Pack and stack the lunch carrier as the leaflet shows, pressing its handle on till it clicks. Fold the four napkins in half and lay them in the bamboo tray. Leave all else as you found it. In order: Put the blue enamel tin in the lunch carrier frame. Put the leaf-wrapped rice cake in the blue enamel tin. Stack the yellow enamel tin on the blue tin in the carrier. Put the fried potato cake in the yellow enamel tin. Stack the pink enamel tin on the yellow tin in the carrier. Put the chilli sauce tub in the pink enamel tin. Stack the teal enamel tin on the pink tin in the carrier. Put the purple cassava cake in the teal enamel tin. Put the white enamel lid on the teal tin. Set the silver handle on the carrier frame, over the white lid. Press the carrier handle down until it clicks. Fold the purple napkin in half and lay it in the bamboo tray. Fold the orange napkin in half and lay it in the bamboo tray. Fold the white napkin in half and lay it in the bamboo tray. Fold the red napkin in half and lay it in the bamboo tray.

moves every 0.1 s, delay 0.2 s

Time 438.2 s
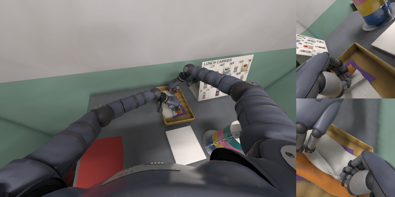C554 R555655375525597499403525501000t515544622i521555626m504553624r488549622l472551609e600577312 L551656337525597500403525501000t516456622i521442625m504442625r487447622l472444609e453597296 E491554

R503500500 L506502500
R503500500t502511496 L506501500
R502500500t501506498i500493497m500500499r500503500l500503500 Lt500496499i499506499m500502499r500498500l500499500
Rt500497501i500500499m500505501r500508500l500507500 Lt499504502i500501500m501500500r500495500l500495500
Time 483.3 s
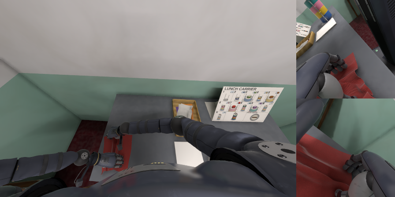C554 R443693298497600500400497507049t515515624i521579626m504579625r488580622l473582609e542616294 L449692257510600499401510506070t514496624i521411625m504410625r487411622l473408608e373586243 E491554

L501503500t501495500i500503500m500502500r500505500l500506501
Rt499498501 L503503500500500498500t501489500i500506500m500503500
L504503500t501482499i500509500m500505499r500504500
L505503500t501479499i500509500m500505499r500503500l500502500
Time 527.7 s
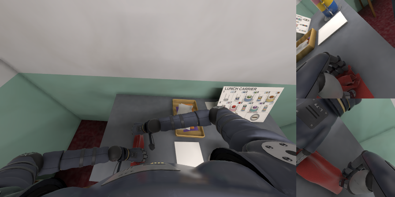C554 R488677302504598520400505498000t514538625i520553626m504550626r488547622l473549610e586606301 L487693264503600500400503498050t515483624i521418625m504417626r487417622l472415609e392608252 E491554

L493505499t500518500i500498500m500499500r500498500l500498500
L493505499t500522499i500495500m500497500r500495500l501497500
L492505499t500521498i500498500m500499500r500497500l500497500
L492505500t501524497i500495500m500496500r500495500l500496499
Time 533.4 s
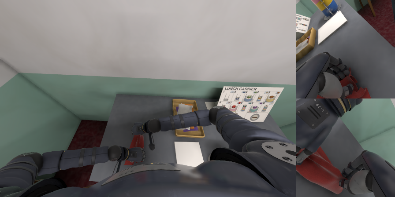C554 R488677302504598520400505498000t514538625i520553626m504550626r488547622l473549610e586606301 L487693264502600500400502498020t515470623i521434625m504434625r487433622l473431609e392608252 E491554

L501504500t499513501i501493500
L501504500t499515501i500492500m500494500r500496500l500496500
L500504500t500515501m500495500r500497500l500497500
Rt503521492 L500504501t500517500r500496500l500495500
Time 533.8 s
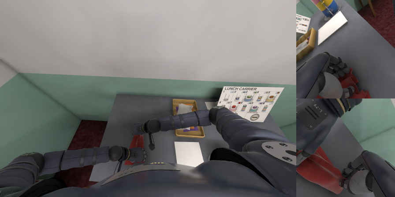C554 R488677302504598520400505498000t514538625i520553626m504550626r488547622l473549610e586606301 L488693264502600500400502498035t515476624i522425625m504427626r487427621l473426609e393609252 E491554

L499504501t500517500m500498500r500496500
L499504500t500518500i500498500m500497500r500495500l500495500
L500504500t500515500m500497500r500496500
L500504500t501515499i500496500m500495500r500495500l500495500
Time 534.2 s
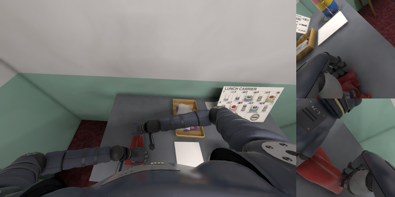C554 R488677302504598520400505498000t514538625i520553626m504550626r488547622l473549610e586606300 L489693264502600500400502498047t515485624i521423626m504423626r487423621l473421609e394610252 E491554

L499504500t501513499r500496500
L499504500t501514499i500495500m500495500r500495500
L500504500l500497500
L500504500t502512499i500495500m500495500r500495500l501497500
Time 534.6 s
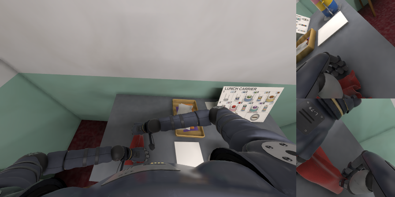C554 R488677302504598520400505498000t514538625i520553626m504550626r488547622l473549610e586606300 L491693264502600500400502498060t514494624i521419626m504418626r487418621l472415609e395611252 E491554

L500504500
L499504499t502512499i500495500m500495500r500495500l500495499
L499503499t502510499
L499503500t502508499
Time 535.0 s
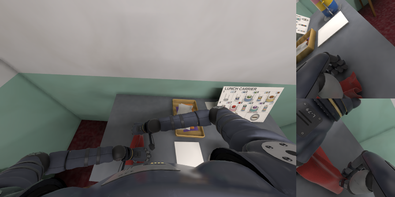C554 R488677302504598520400505498000t514538625i520553626m504550626r488547622l473549610e586606300 L492693264501600500400501498072t514500624i521413626m504412626r487412621l473411609e396612252 E491554

L499503500t502505499
Lt502502500
Lt502500500m500498500
Lt502499500
Lt502498500
Lt502497500
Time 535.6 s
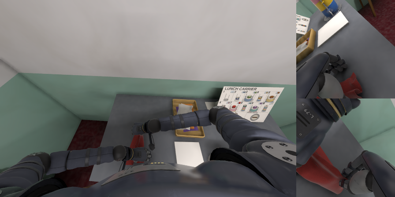C554 R488677302504598520400505498000t514538625i520553626m504550626r488547622l473549610e586606300 L493693264501600500400501498078t515504623i521410626m504410625r487410621l472408608e397612252 E491554

Lt501496500
Lt501495500
Lt501495501
Lt501494501
Lt501494501
Lt501493500
Lt501492500
hold
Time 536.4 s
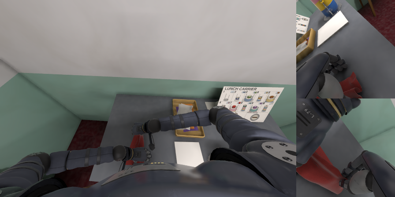C554 R488677302504598520400505498000t514538625i520553626m504550626r488547622l473549610e586606301 L492693264501600500400501498076t515500624i521410626m504409625r487410621l472408608e397612252 E491554

Lt501494501m500501500
L497501499500500496500t501494501
L495499500500500493500t501493501m500502500l500501500
L495499500500500492500r500501500
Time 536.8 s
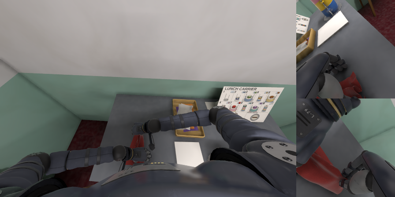C554 R488677302504598520400505498000t514538625i520553626m504550626r488547622l473549610e586606300 L492693264503600500400503498071t515496624i521410626m504409625r487410621l472408608e396611252 E491554

L496499500500500492500i500503500m500504500r500504500l500503501
L497500500500500494500t500496500i499501500m500501500r500506500l500504501
L497501500500500496500t500491500i499504500m500502500l500505501
L496501500t500497500i500504500m500504500r500503500
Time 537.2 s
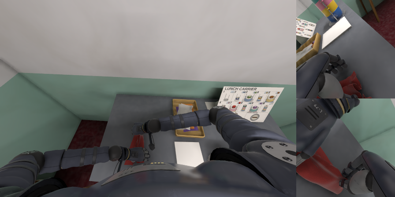C554 R488677302504598520400505498000t514538625i520553626m504550626r488547622l473549610e587606300 L491691264512599500401512498066t515493625i521412626m504412625r487412621l472410609e393609253 E491554

L496502500t500496500m500505500r500504500l500504500
L497502500500500498500t500497500i500504500m500505500r500504500
L496502500t500496500i500504500m500505500r500505500l500504500
L496502500t500496500i500504500m500505500r500504500l500504500
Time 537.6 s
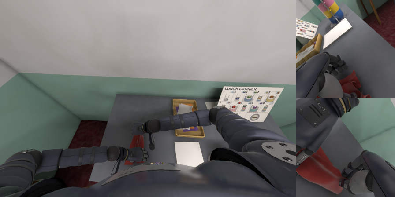C554 R488677302504598520400505498000t514538625i520553626m504550626r488547622l473549610e586606300 L490691264514599500401514498058t515489624i521416626m504416625r487417621l473416610e392607254 E491554

L496502500500500499500t500496500i500505500m500505500r500505500l500504500
L496502500500500498500t500496500i500505500m500505500r500505500l500504500
L495502500t500496500i500505500m500505500r500505500l500504500
L495502500500500498500t500496500i500506500m500505500r500505500l500504500
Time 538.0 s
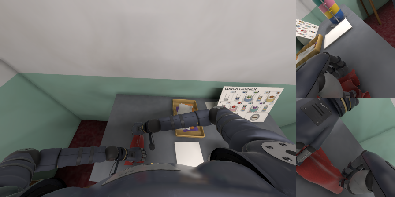C554 R488677302504598520400505498000t514538625i520553626m504550626r488547622l473549610e586606300 L488691264516599500401516498047t515484624i521421626m504422625r487423621l472421609e391605255 E491554

L496502500t500497500i500506500m500505500r500505500l500504500
L496502499500500498500t500497500i500506500m500505500r500505500l500504500
L496502499t500497501i500505500m500504500r500503500l500504500
L499503499500500504500i500503500
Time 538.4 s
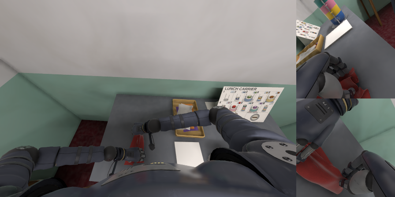C554 R488677302504598520400505498000t514538625i520553626m504550626r488547622l473549610e586606300 L486692264518598500402518498033t515478624i521429626m504430625r487430621l472427609e390603257 E491554

L501504500500500510500t500501501r500502500l500503500
L501505500500500511500t500495499i500505499m500503499r500507500l500508500
L501505500500500509500t501489497i500509498m500505499r500507500
L500505500500500507500
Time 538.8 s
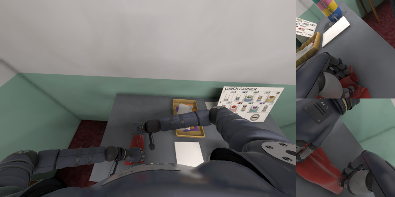C554 R488677302504598520400505498000t514538625i520553626m504550626r488547622l473549610e586606301 L486692264510600500400510498028t515475624i521432626m504432625r487433621l472430610e390605253 E491554

L501504501500500504500t501494499i500503500m500502500r500503500l500503500
L501502500500500502500t500498500r500502500
L500502500t500501501i500498501
R498500500 L498503500500500499500t500503501i500495501m500497501r500498500l500498500
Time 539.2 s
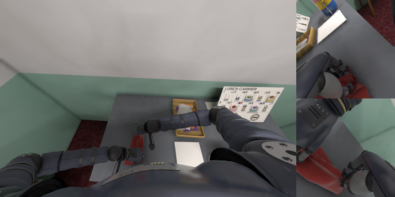C554 R488677302504598520400505498000t514538625i520553626m504550626r488547622l473549610e586606300 L486693264501600500400501498014t515469623i521441624m504437624r487440622l472438610e392608251 E491554

R497501500 L497503500t500506501i500491501m500495501r500492500l500492500
R496501500 L496503500t500510501i500487501m500491501r500490500l500488500
R496501500e495498504 L496503500t500509501i500490501m500494501r500492500l501492500
R496501500e495498504 L496503500t500515502i500486501m500489501r500491500l501491500
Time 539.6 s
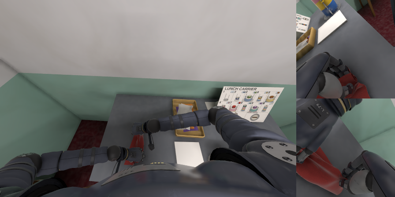C554 R487677302504598520400505498000t514538625i520553626m504550626r488547622l473549610e586606301 L486693264502600500400502498018t515469623i521437624m504435625r487435621l472433610e392608251 E491554

R496501501e496500501 L495503500i500490501m500492501r500495500l500496500
R496501500 L495503500t500519501i500486500m500488500r500493500l500494499
R496501500 L494504500i500492500r500497500l500498499
R496501500 L494504500t500521500i500491500m500490500r500494500l500494500
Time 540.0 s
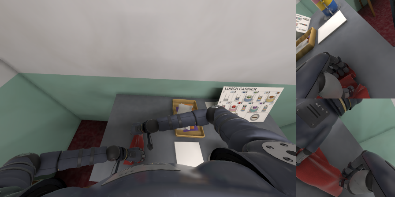C554 R485678302504598520400505498000t514538625i520553626m504550626r488547622l473549610e583606301 L484693264502600500400502498038t515476624i521422625m504423625r487425622l472423609e391607251 E491554

R495501500 L493504500t500521500i500498500m500497500r500495500
R495501500 L493504500t500522499r500495500l500496500
R496501501 L493504500t501522499i500499500m500499500r500494500l500495500
R496501501 L493504499t501520499i500499500
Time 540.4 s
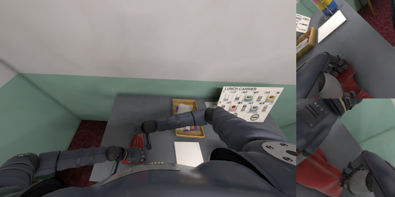C554 R483678302504598520400505498000t514538625i520553626m504550626r488547622l473549610e582607302 L483693264502600500400502498056t515487624i521416625m504416625r487419622l472417609e390607251 E491554

R496501501 L493504499t501518498i500497500m500496500r500495500l501497500
R496501500 L493504500t501514498l501499500
R495501500 L493503500t501509498i500502500m500502500r500501500
R495500500 L494503500t500498501i500502501m500502501r500501500l500499500
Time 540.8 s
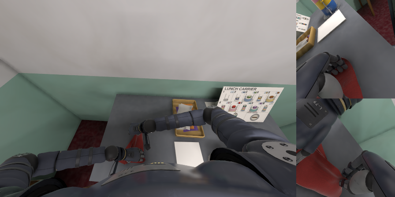C554 R482678303504598520400505498000t514538625i520553626m504550625r488547622l473549610e580607302 L482693264502600500400502498077t515505623i521413625m504413625r487413622l473412609e390606251 E491554

R496500500 L495503500t500489502i500494500m500496500r500494500l499494498
R497501501 L494503500t500487502i500492500m500496500
R496502501 L494503500t499490502i500490499m500494500r500492500l500494498
R496501500 L496503500t499492501i500495499m500496500
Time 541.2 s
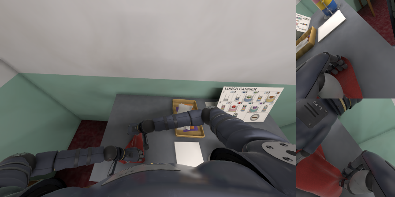C554 R480679303504598520400505498000t514538625i520553626m504550626r488547622l473549610e578608302 L480693264502600500400502498081t515504624i521408626m504407625r487409622l472408608e389605251 E491554

R496501500 L497504500t499496501i500497500m500494500r500495500l500495498
R497501501 L497504500t499497501
R497501501 L496504500t499499501
hold
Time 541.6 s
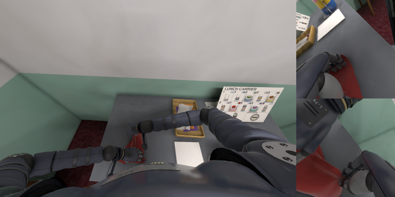C554 R478679303504598520400505498000t514538625i520553626m504550626r488547622l473549610e577608302 L479693264501600500400501498083t515500624i521402625m504401625r487402622l472403606e388605251 E491554

Lt499501500m500502500
R499500500 Lt499502500m500503500
Lt499504500
hold
Lt499505499
L497504500t499504499i500501500m500501500r500504500l500503501
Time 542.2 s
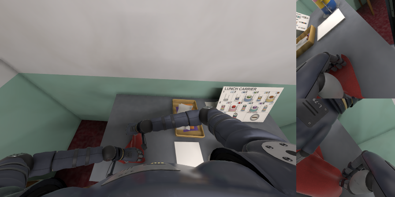C554 R478679303504598520400505498000t514538625i520553626m504550626r488547622l473549610e576608302 L479693264501600500400501498082t515499625i521402625m504402625r487402622l472402606e388604250 E491554

L498501500500501498500t500496500i500505501m500503500r500506500l500505502
L499497500t500488501i500509501m500505500r500506500
L499493500500502499500t500484500i500510501m500506500r500504500
L498490500500503500500t500486500i500508500m500505500r500503500l500502501
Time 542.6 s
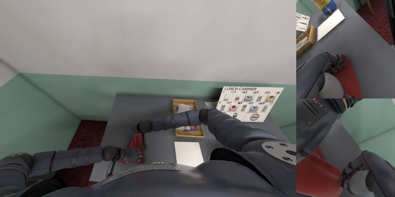C554 R478679303504598520400505498000t514538625i520553626m504550626r488547622l473549610e576608302 L479693264501600500400501498078t515498625i521405626m504404625r487407622l472406607e388604251 E491554

L494490500500503501500t500490499i500506500m500505500r500504500l500504501
L490493500500503502500t500507499i500496499m500501500r500502500l500502501
L487497501500503502500t500514499r500499500l500499500
L487500501t500512499i500497499m500501500r500499500l500499500
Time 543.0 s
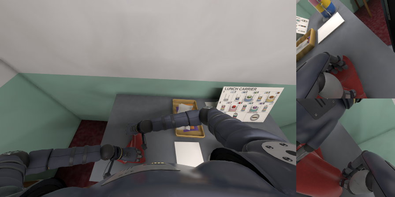C554 R478679303504598520400505498000t514538625i520553626m504550626r488547622l473549610e576608302 L477689264500600500400500502053t515482625i521416626m504411625r487411622l472410609e386601252 E491554

L488502500500502501500
L490504500500503500500t500499500i501500500m500500501r500502500l500502501
L493506500t500493500i500502500m500501500
L496507500500500499500t500499500m500502500
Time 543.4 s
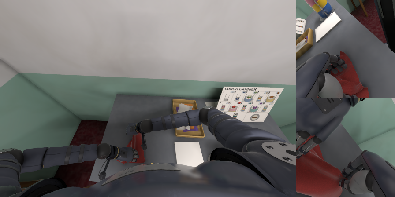C554 R478679303504598520400505498000t514538625i520553626m504550626r488547622l473549610e576608302 L472689264499600500400499506068t515495624i521412625m504412625r487410622l472409609e384598253 E491554

L499507499500500499500
L500506500500500499500
L500506500500500499500t500501500
L500505500
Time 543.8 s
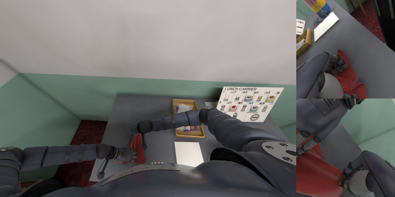C554 R478679303504598520400505498000t514538625i520553626m504550626r488547622l473549610e576608302 L470692264500600500400500507064t515493624i521413625m504413625r487412622l472410609e384597254 E491554

L500503500
L499503500
hold
L499504500499500499500t500502500i500498500m500496500r500498500l500498499
L498504500
